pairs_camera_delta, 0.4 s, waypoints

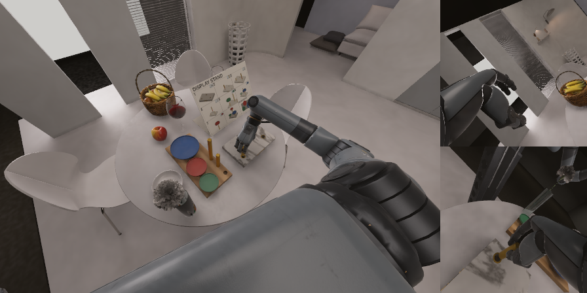R 123 12 734, -5 59 80, -58 64 -51, 10, tips 17 33 123, 25 59 124, 6 62 124, -13 55 121. L -561 -123 340, -17 -4 99, 14 99 6, 60, tips 17 -9 124, 27 -85 125, 6 -85 125, -16 -85 121. Base. Head -24 55. Camera 1448, 0 -57 -82

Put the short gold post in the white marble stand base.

R: position x=+5 y=+3 z=+7 grip=-10 thumb thumb_x=+3 thumb_y=+19 thumb_z=-7 index index_x=-1 index_y=-13 index_z=-5 middle middle_x=+0 middle_y=-9 middle_z=-4 ring ring_x=+0 ring_y=+0 ring_z=+0 | L: position x=+0 y=+0 z=+0 grip=+1 thumb thumb_x=+0 thumb_y=+0 thumb_z=+0 index index_x=+0 index_y=+0 index_z=+0 middle middle_x=+0 middle_y=+0 middle_z=+0 ring ring_x=+0 ring_y=+0 ring_z=+0 | base forward=+0 left=+0 turn_left=+0.0
